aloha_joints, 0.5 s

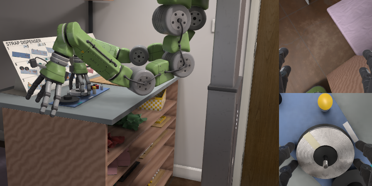R joints -18 32 31 45 128 138 -2, 611 -22 35, 0 1 -100, -85 53 1, 107, tips 19 -62 147, 18 61 147, -18 61 147, -18 -61 147. L joints 45 -13 70 73 131 134 -129, 425 542 132, 30 29 -91, 82 -57 8, 126, tips 18 74 147, 18 -74 147, -18 -74 147, -18 74 147. Torso joints 669. Base. Camera -258 1430 449, 34 -91 -24, -93 -36 3
[0.788, -0.223, 1.225, 1.276, 2.283, 2.334, -2.243, 1.00, 0.018, 0.074, 0.147, 0.018, -0.074, 0.147, -0.018, -0.074, 0.147, -0.018, 0.074, 0.147, -0.315, 0.557, 0.546, 0.778, 2.237, 2.405, -0.036, 0.85, 0.019, -0.062, 0.147, 0.018, 0.061, 0.147, -0.018, 0.061, 0.147, -0.018, -0.061, 0.147, 0.669, 0.000, 0.000, 0.000]

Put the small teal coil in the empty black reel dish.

[0.787, -0.225, 1.227, 1.277, 2.281, 2.335, -2.243, 1.00, 0.018, 0.074, 0.147, 0.018, -0.074, 0.147, -0.018, -0.074, 0.147, -0.018, 0.074, 0.147, -0.271, 0.511, 0.682, 0.766, 2.118, 2.562, -0.078, 0.89, 0.019, -0.064, 0.147, 0.018, 0.064, 0.147, -0.018, 0.064, 0.147, -0.018, -0.064, 0.147, 0.669, 0.000, 0.000, 0.000]
